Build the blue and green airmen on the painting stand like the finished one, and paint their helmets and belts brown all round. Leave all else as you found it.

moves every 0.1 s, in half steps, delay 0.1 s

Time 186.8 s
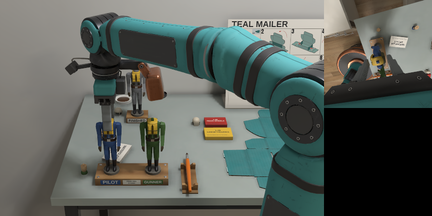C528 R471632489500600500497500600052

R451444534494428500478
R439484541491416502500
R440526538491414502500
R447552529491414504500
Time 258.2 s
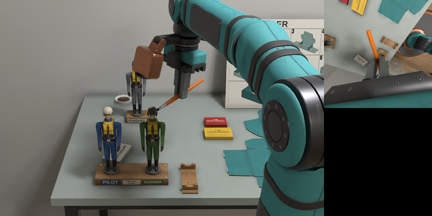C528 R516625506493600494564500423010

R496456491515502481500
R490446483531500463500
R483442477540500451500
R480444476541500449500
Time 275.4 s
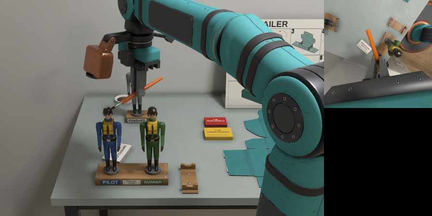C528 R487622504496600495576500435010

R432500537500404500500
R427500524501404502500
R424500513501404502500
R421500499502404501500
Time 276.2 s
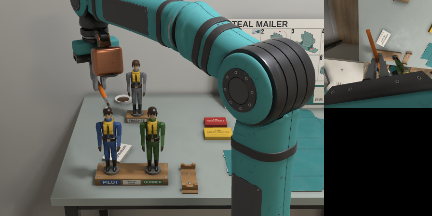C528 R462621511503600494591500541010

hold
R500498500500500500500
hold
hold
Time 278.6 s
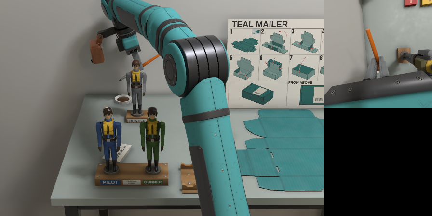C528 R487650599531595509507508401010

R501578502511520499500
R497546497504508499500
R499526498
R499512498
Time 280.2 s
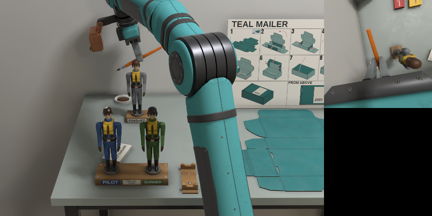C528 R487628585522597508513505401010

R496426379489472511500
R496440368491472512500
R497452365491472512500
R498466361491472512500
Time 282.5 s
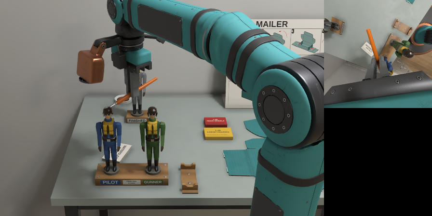C528 R485625506501600501562500422010

R505496491
R507498496
R512498495
R516498496
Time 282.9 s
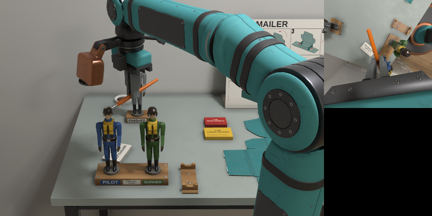C528 R486625505502600502562501421010

R516498496
R511498497
R507498498498496499500
R503498505498492499500
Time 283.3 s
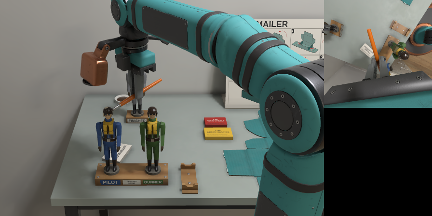C528 R488625505502600503562501421010

R501500513498486501500
R503500511498484501500
R508500502498486501500
R509498490500486500500
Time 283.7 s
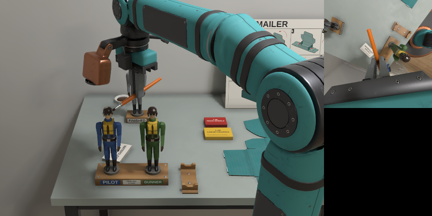C528 R489625507501600501568500426010

R505498483500486500500
R498498483500486500500
R491498487499486502500
R485498494499486502500
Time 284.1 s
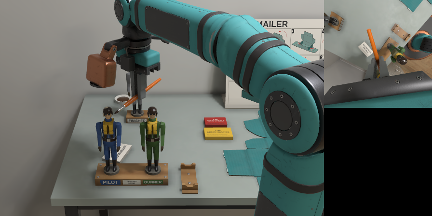C528 R489625504501600501574500433010

R484498500499488502500
R489500503498492499500
R495498505
R498498508
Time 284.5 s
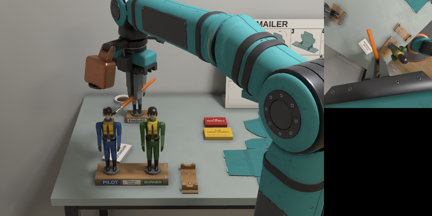C528 R487625504501600500579500439010

R499498510
R500498508
R503498503502508501500
R521496485504534499500
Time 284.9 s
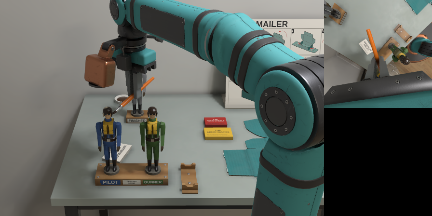C528 R487625506501600500579499439010

R540492465507564496500
R546488444509584490500
R537484431511588484500
R522484425507586481500
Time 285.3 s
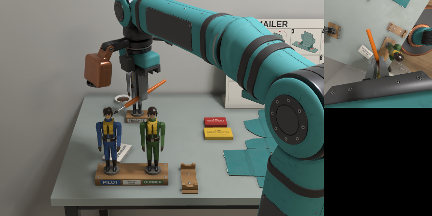C528 R493624499506600503549500413010

R509484420505586483500
R499492419500588492500
R487500418499588502500
R476508421503588513500
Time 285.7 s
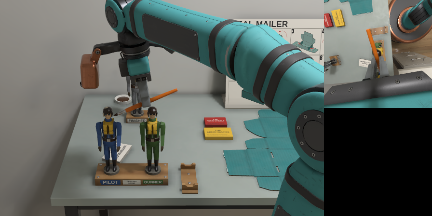C528 R494622485516599499494500400010

R466512427507588521500
R458512435509588519500
R447508444508588515500
R439506457506586510500
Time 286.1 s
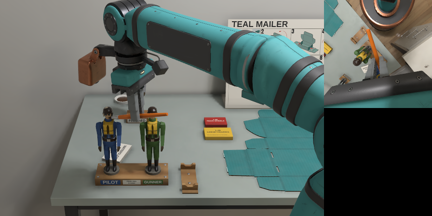C528 R488624472504600498441501419010

R432502467505586505500
R429498479501588502500
R426498490501588502500
R429498503499588502500
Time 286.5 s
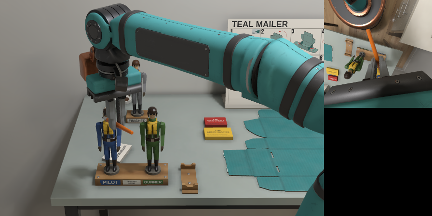C528 R475625466500600500407500464010

R433500511500588500500
R437498518500588500500
R446498525500582500500
R466498520499556502500
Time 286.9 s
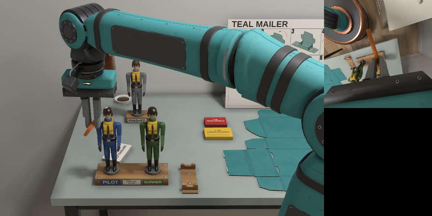C528 R462625469500600500402500520010

hold
hold
hold
hold
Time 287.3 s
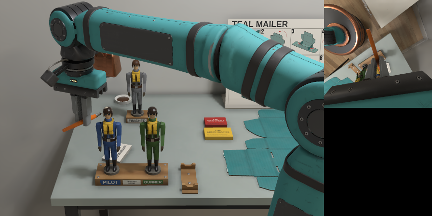C528 R459625471499600500407499537010

R487498509500530500500
R476498518500558500500
R477500517501552498500
R491500504
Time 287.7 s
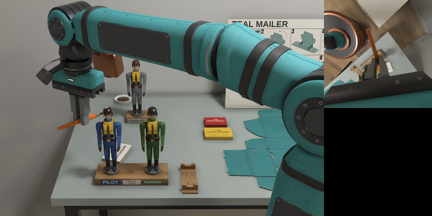C528 R456625473499600500418499557010

R500498492500506500500
R504496486
R503496488
hold
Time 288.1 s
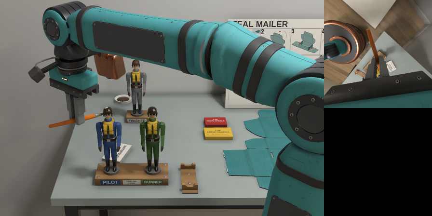C528 R455625472499600500421499561010

R497498495
R492496498
R494486498
R500472500495500503500
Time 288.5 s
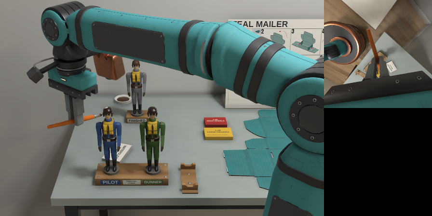C528 R454625471500600500421500562010

R508456502479500515500
R515446506462500531500
R521442514450500540500
R524444519449500542500
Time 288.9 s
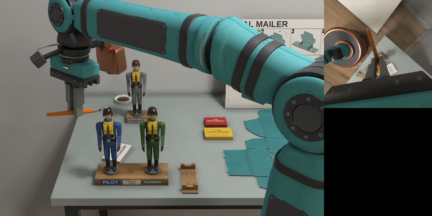C528 R455617472488598484421500562010

R521464516465500528500
R517488507
R512500495
R511502491
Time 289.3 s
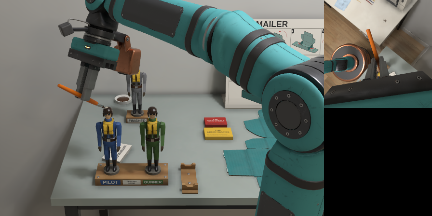C528 R459612475472590466421499562010

R515502492
R516502494
R516502500
R515502506
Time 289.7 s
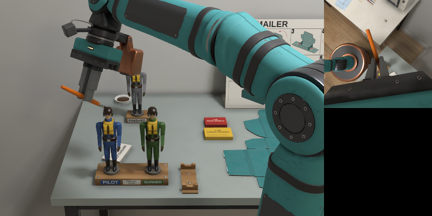C528 R460611474471590466420497561010

R511504511
R505504512
R497502510
R494498507
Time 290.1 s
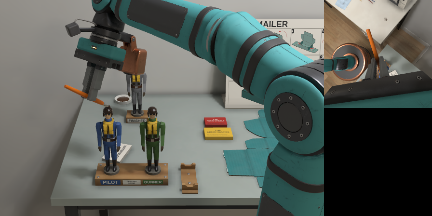C528 R462612476473590466421500562010

R489498503
R488498499
R489498493
R493498488
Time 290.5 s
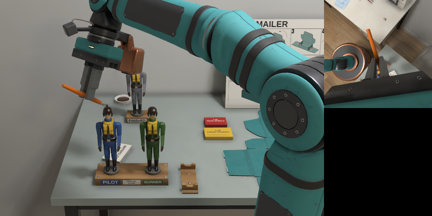C528 R460612477473590466421500562010

R498498485
R502498484
R509496490498500501500
R513496497
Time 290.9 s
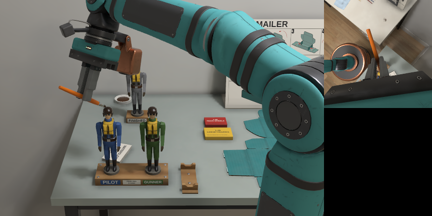C528 R459612475473590466421499561010

R512498503
R506496508
R503488505
R501480502
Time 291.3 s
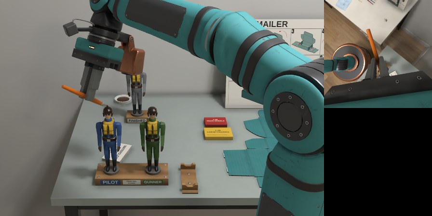C528 R461611476472590465421500562010

R502482499
hold
hold
hold
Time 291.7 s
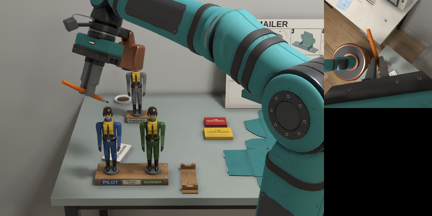C528 R461609476473590465421500562010

hold
R516474502502498499500
R538452506506496500500
R577450513513490497500
R611466518519486497500
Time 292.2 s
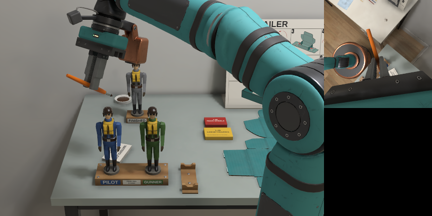C528 R467603477474591468420498559010

R634494520526480495500
R639516523529478493500
R634540524531476492500
R628558524531476492500
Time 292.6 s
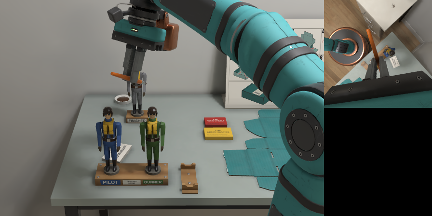C528 R492605482480596481412491547010

R614580523534474490500
R604596520534472490500
R586614519534472489500
R572624516534472489500
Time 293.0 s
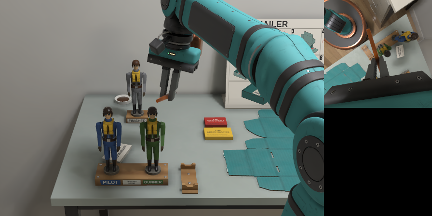C528 R511622486486599498405488529010

R556630513532474490500
R545632510530474489500
R533636509525476490500
R523636506523478492500
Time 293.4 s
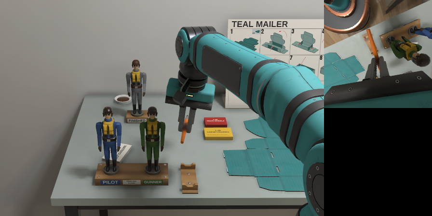C528 R520646488492599514401490510010

R514626504518482495500
R508612502514486495500
R502584501
R500560500
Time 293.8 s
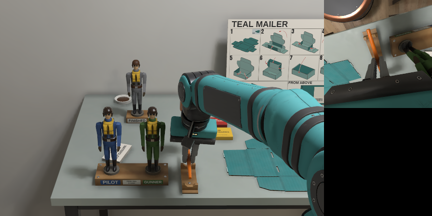C528 R522668489493597522400493500010

R501538498
R501526498
hold
hold
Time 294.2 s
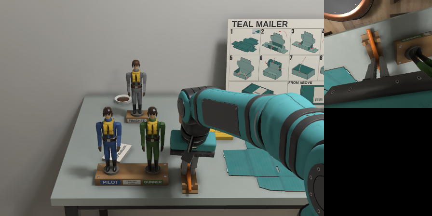C528 R521673489493597522400493500010

hold
R502500499502500501516
hold
hold
R500498500
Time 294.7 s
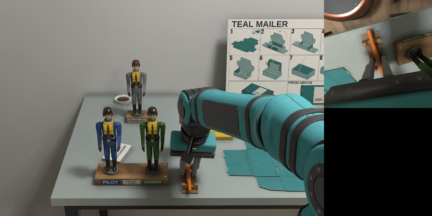C528 R522674489493597523400493500026

R501494498
R502478494
R505454489498500499500
R514424487496500499500
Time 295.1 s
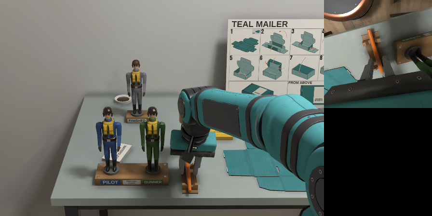C528 R522670488493597523400493500026

R522402487492500498524
R531388492
R534386497
R535394501502500501500
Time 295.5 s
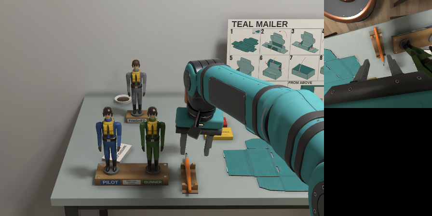C528 R527651487494598520400494500050

R531408502504500501500
R524432502506500502500
R516454502
R508476500
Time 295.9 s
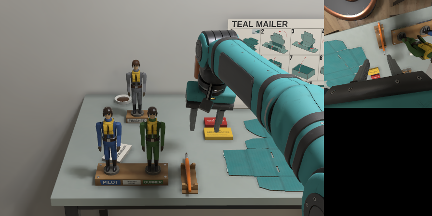C528 R531637488493597522400493500050

R504490499
hold
hold
hold
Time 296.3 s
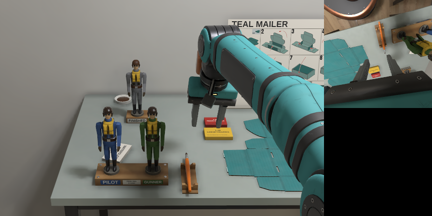C528 R532636488493597522400493500050

R500498500
hold
hold
R500500500
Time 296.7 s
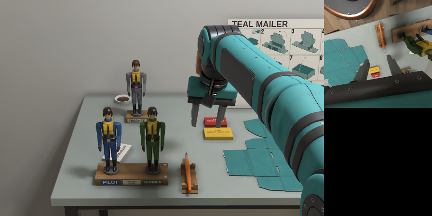C528 R532636488493597522400493500050

hold
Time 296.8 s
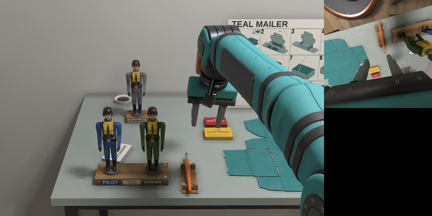C528 R532636488493597522400493500050

hold
hold
hold
hold
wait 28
done
